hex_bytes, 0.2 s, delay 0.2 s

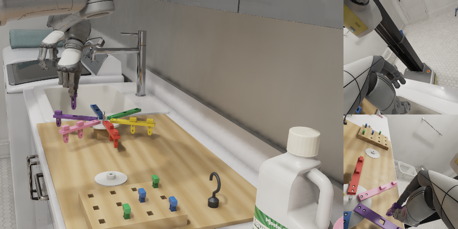R -322 372 1404, 0 100 -1, -15 -1 -99, 2, tips 16 37 134, 17 61 136, 7 49 68, -11 46 60. L -503 356 1772, 0 100 0, 37 0 93, 38, tips 14 -23 134, 26 -77 136, 7 -77 136, -11 -43 71. Base. Camera 541, 1 30 95, 100 -4 0

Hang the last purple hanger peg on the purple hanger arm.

804804800800800800FFF80080180C8008008008008008008008008007FB7FD7FE800800800A2F800800800800800800800800800800800800800800800
